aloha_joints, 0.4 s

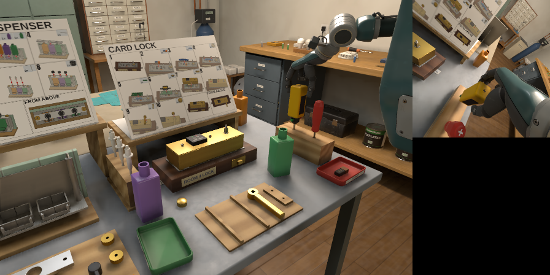R joints 83 67 -89 108 62 -56 42, 565 -255 1009, -1 0 -100, 99 11 -1, 57, tips 15 10 125, 23 83 126, 6 83 126, -10 41 66, -21 39 60. Torso joints 752. Camera -85 472 1288, 78 -44 -44, -50 -87 -1
[1.441, 1.178, -1.554, 1.887, 1.076, -0.978, 0.741, 0.60, 0.015, 0.010, 0.125, 0.023, 0.083, 0.126, 0.006, 0.083, 0.126, -0.010, 0.041, 0.066, -0.021, 0.039, 0.060, 0.752]

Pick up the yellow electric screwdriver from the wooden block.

[1.365, 1.166, -1.572, 1.868, 0.996, -0.908, 0.782, 0.60, 0.015, 0.010, 0.125, 0.023, 0.083, 0.126, 0.006, 0.083, 0.126, -0.010, 0.041, 0.066, -0.021, 0.039, 0.059, 0.752]
